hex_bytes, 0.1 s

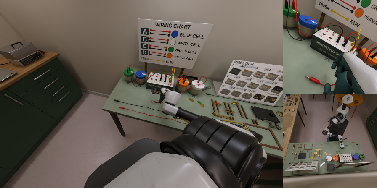R 142 584 446, -19 97 14, 23 -9 97, 25, tips 16 19 107, 16 75 107, 6 44 74, -10 40 66, -21 39 60. Base. Head -32 50. Camera 657, 0 77 64, 100 0 0

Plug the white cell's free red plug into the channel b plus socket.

80F7FD7FF800800800BBF800800800800800800800800800800800800800800800800800800800800
